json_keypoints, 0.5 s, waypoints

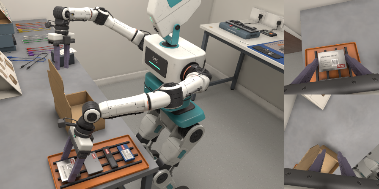R 572 -202 1076, 13 17 -98, -90 -40 -19, 45. L 716 298 907, 38 -3 -93, -7 -100 0, 102. Base. Camera 886 1015 1708, -47 -70 -54, -85 51 8
{"right": {"points": [556.6, -222.3, 1193.0, 601.8, -188.9, 1082.1, 543.2, -215.1, 1069.6]}, "left": {"points": [670.2, 301.4, 1018.3, 711.2, 237.5, 907.2, 720.0, 358.8, 907.3]}, "base": [0.0, 0.0, 0.000]}

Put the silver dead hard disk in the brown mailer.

{"right": {"points": [556.7, -230.6, 1202.5, 605.8, -200.7, 1092.2, 544.2, -218.7, 1079.3]}, "left": {"points": [664.0, 299.3, 1059.8, 704.3, 240.3, 948.4, 712.7, 351.6, 948.4]}, "base": [0.1, 0.0, -0.001]}
